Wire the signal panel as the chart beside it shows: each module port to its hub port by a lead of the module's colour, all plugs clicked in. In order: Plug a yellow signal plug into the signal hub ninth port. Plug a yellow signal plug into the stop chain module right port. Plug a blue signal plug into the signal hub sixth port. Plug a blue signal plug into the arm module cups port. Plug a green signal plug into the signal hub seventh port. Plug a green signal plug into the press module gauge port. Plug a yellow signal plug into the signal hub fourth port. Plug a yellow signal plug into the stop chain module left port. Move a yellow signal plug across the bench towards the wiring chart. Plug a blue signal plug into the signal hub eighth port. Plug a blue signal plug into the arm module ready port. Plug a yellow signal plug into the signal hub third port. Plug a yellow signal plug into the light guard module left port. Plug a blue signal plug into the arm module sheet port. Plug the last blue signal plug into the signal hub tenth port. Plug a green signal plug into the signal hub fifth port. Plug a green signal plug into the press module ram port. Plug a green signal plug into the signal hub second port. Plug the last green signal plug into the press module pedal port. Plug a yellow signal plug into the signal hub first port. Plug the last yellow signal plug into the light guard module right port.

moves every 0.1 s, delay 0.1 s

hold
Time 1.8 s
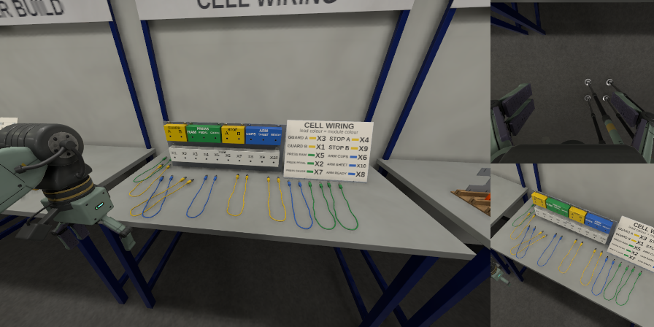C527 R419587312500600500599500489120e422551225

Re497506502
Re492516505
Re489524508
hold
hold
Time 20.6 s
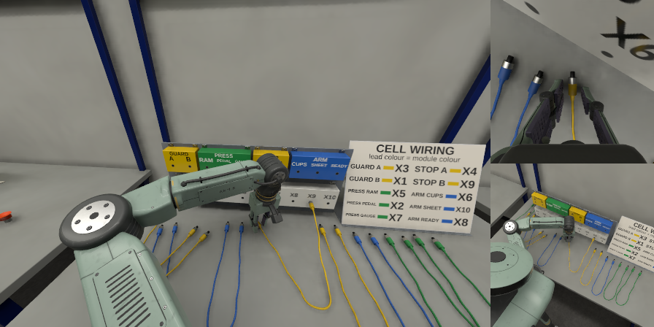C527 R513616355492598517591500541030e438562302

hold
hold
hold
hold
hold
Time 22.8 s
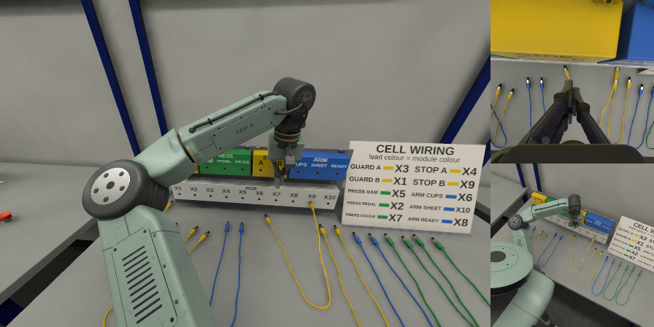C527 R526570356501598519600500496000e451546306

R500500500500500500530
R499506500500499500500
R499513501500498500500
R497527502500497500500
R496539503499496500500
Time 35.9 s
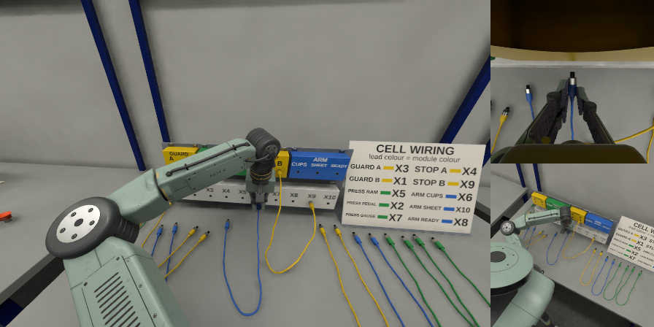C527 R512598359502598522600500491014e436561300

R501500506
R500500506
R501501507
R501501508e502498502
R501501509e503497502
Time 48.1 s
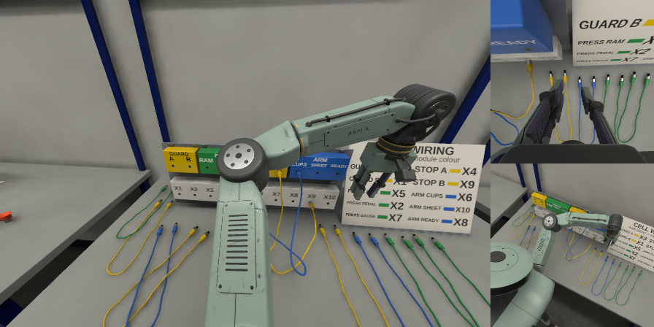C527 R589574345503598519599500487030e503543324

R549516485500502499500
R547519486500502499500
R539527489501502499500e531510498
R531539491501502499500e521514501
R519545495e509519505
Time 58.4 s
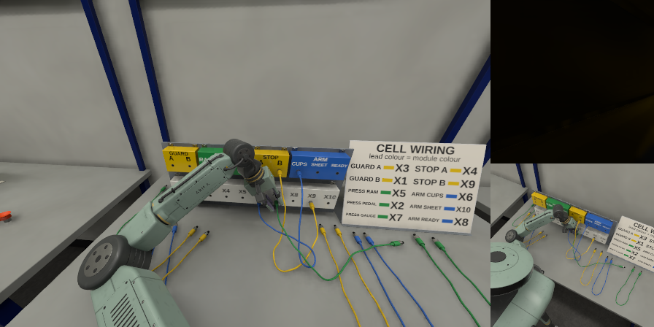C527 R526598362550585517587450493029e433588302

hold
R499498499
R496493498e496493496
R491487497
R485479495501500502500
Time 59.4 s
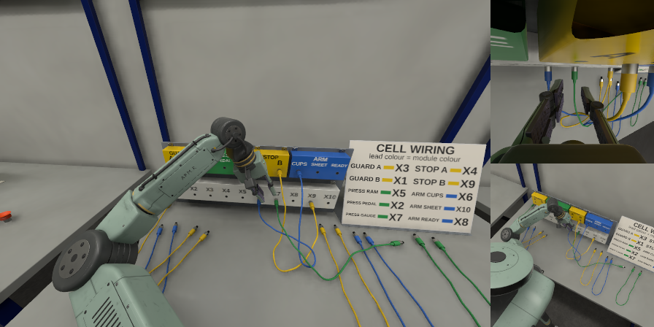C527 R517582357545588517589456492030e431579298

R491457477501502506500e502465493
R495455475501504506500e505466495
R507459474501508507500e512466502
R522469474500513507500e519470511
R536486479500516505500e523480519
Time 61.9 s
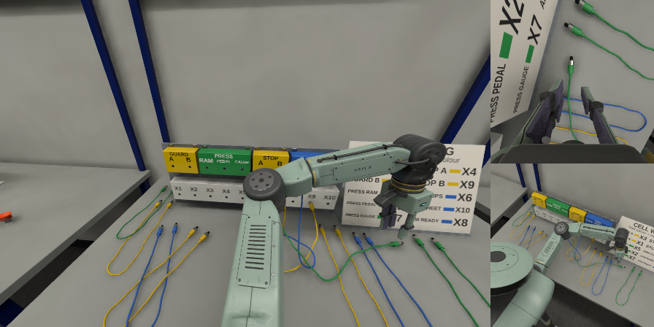C527 R613601336519598498521494403030e513564332

R512515506506502500500
R506507504503501500500
hold
hold
hold
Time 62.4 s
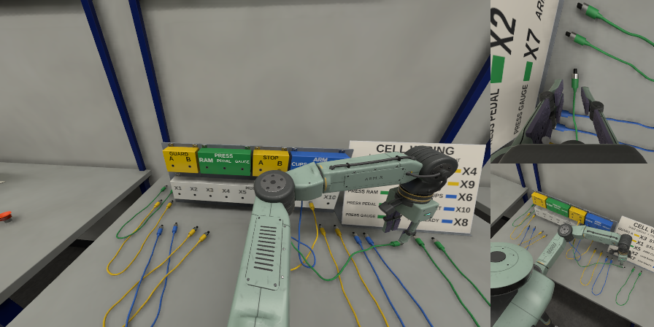C527 R618606338518598504518501402030e519565331

hold
R501508498
R502515497500501500500
R503522497
R504521498
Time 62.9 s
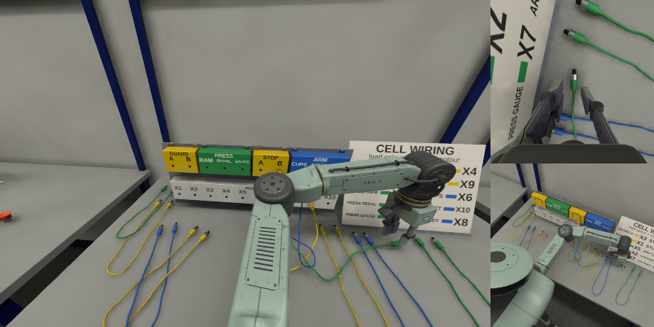C527 R618610338518598504518501402030e519567331

R503516498
R501508500
R500504500
hold
R500501500499500500470
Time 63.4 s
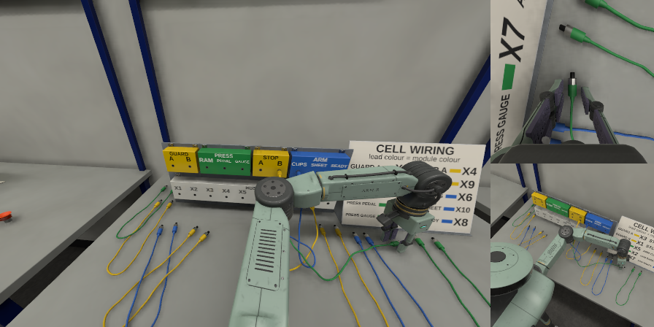C527 R619616337518598504517501402030e519571332

hold
hold
hold
hold
hold
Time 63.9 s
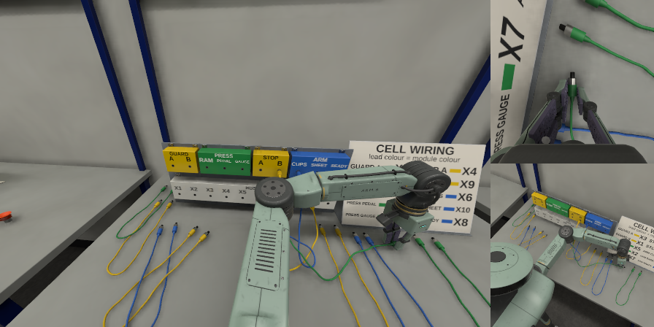C527 R619616337518598503517500402014e519571332

hold
hold
R500493498500499500500
R498484495500497500500e498488498
R494476486500491500500e494481497
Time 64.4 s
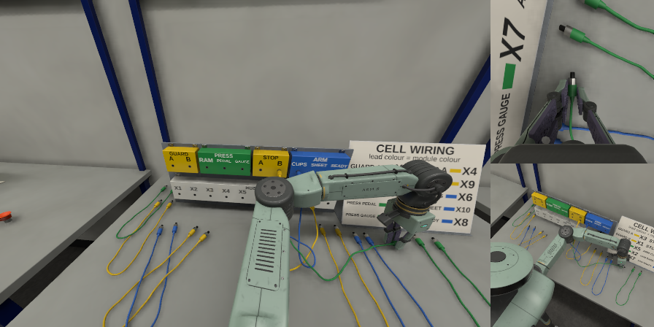C527 R619614337518598503518500402014e519571332

R489473478500485500500
R487475472500482500500
R487477470500481500500
R487478470500481500500
R487480470499481500500e496478493
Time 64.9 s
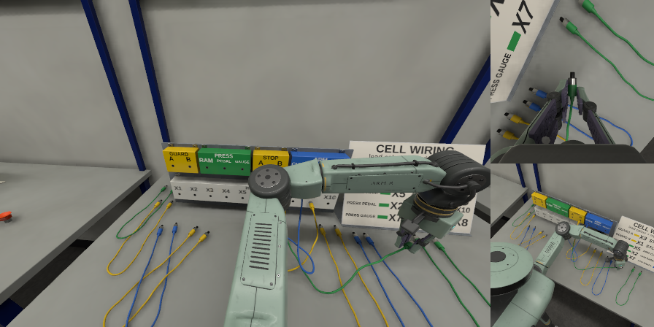C527 R613602324517598509545501411014e516561330

R487480471499481500500e497477492
R486480471499481500500e497478492
R483480472499481501500e496483494
R479481474499481501500e497494498
R473481476499481500500e491494498
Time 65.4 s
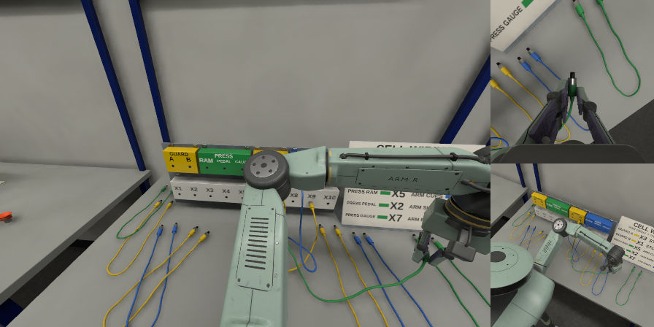C527 R606591309513598514573500431014e513550327

R466481479500481500500
R458481483500482501500
R450482487499483501500
R445486494499486501500
R443489500499489501500e449498495
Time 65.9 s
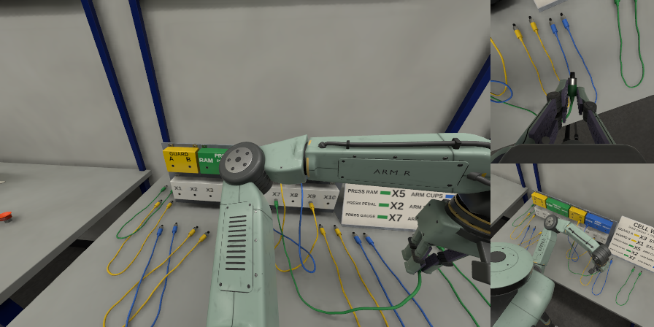C527 R585582300509598517591499458014e502545325

R442491504499491501500
R442491506499492501500e443503488
R442492507499493501500e442506485
R443493508499493501500
R442493508500493501500e444512479
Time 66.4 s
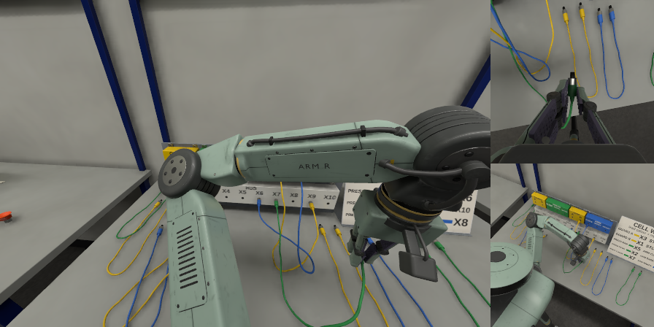C527 R555577302506598518596499472014e474546320

R442493508500493501500e441506468
R441492511500493501500e436499453
R442491515499494501500e440501448
R447492521499495501500e451501447
R449492528500495501500e459500447
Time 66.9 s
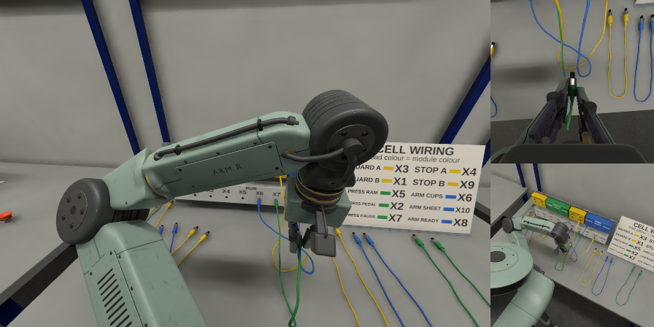C527 R526573307504598518599499484014e443549302

R455493535501495501500e471496454
R461493542501496500500e482497468
R468494549e492501487
R474495553501499500500
R479495556502499501500
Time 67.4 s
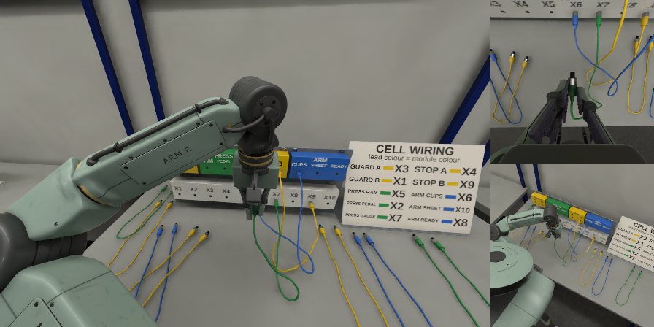C527 R505570327503598518600499490014e430550283

R484495557
R487496554e511501518
R488497550e511500517
R491498538e508500512
R494499525
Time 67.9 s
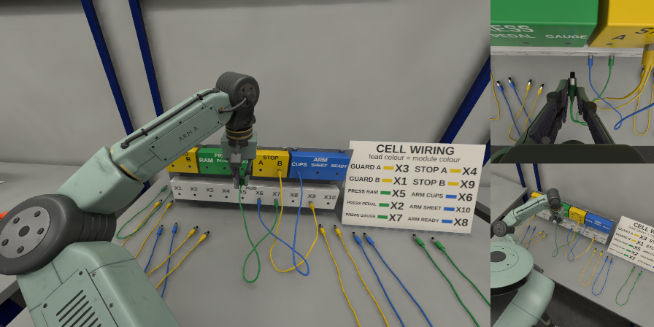C527 R497568354502598518600499491014e434551291

R497499512
hold
R500500501
hold
hold
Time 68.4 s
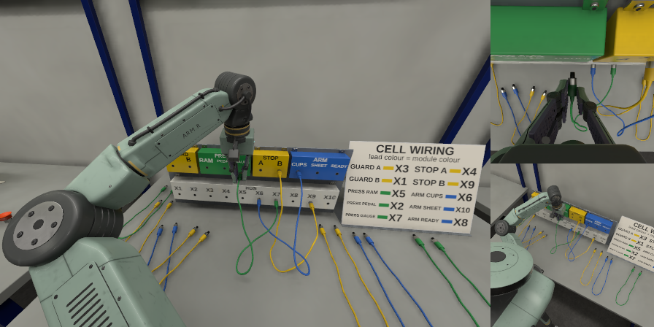C527 R496568358502598520600500491014e436551293

hold
hold
R501499500
R502498501
R502497502
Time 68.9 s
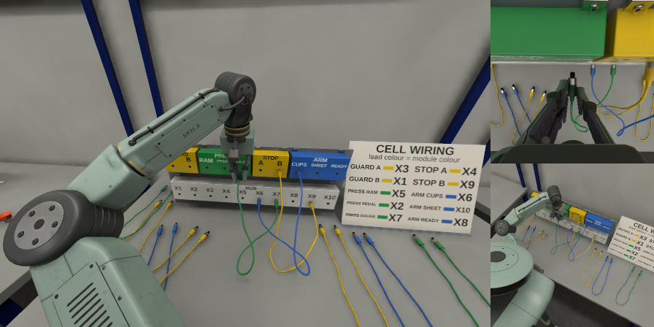C527 R496567358502598520600500491014e436551294

R501498504
R501500505501500500500
R501500506
R500500506
R500500506
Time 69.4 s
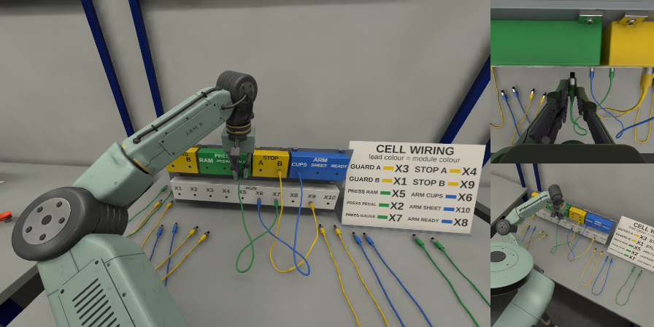C527 R497567361502598520600500491014e437551295

R501500506
R501500506
R501500506
R501499506
R501500507
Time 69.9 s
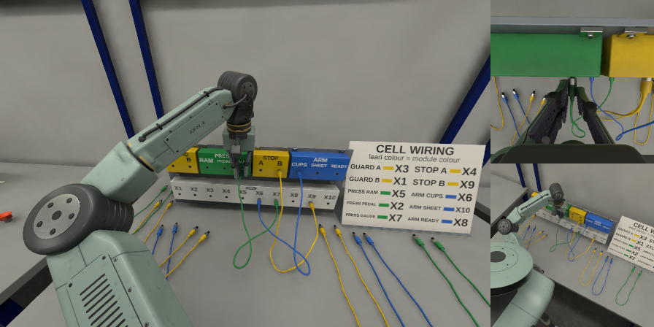C527 R497567363502598520600500491014e438551297

R501500508
R501500509
R501500509
hold
hold
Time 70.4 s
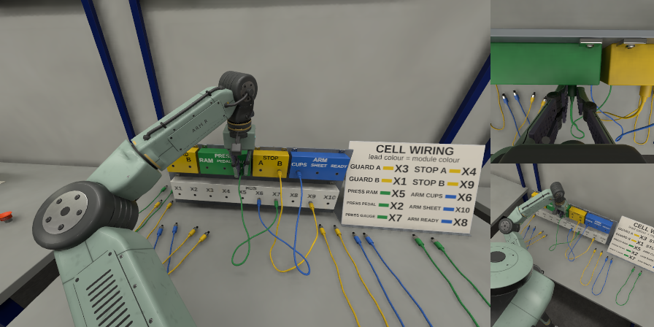C527 R497567365502598519600500491014e440551299

R501500503
R501500501502500500516
hold
hold
R500500499
hold
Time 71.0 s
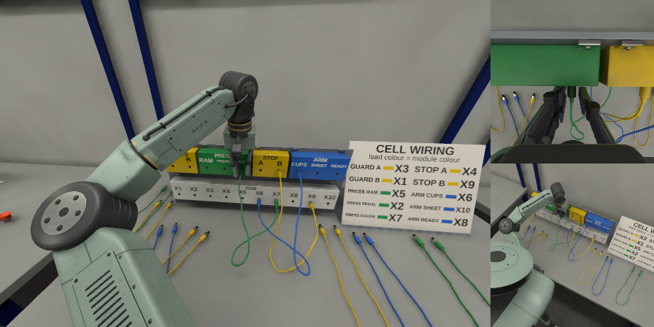C527 R497567365502598520600500491025e439551298

hold
R500499500
R502493498e502494498
R506488494e504490498
R519487487e508488501
